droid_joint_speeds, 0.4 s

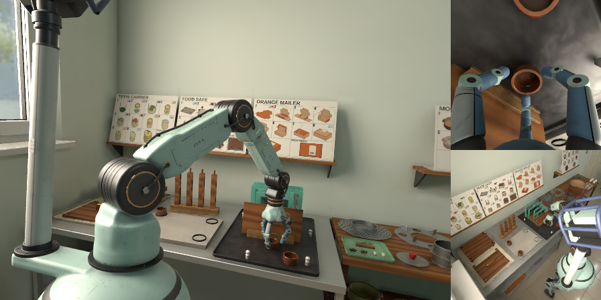R joints 30 53 82 4 41 -138, 498 -295 35, 0 0 -100, -25 97 0, 62, tips 0 -40 146, 33 19 146, -33 19 146. Torso joints 307. Base. Camera -548 -367 533, 96 26 -14, 27 -96 5

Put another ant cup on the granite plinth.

[0.00, 0.03, -0.01, 0.00, -0.02, 0.00, 0.63, 0.000, 0.012, 0.003, 0.007, 0.004, 0.003, -0.006, 0.006, 0.003, 0.000, 0.000, 0.000, 0.000]
